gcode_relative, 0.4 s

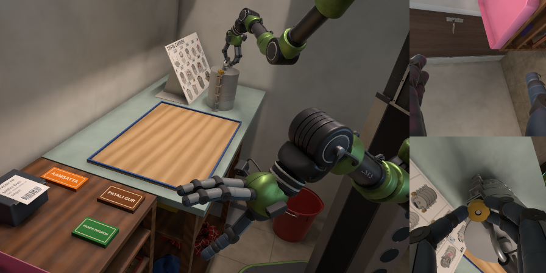R 184 -862 207, -1 2 -100, -54 84 2, 19, tips 0 -20 144, 12 16 145, -12 17 146. L 565 316 294, 92 19 -34, -33 -6 -94, 126, tips 0 75 145, 12 -74 147, -12 -74 147. Base. Camera 672 670 663, -22 -84 -49, -97 19 12

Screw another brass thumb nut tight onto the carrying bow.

T1 G91 G1 X0.1 Y0.7 Z-0.4 A0.3 B-0.1 C27.5 S24.6
T1 M100 (thumb) 0.0 -20.4 7.0
T1 M100 (index) 0.0 15.2 5.1
T1 M100 (middle) 0.0 15.8 5.2
T2 G91 G1 X0.1 Y0.4 Z-0.2
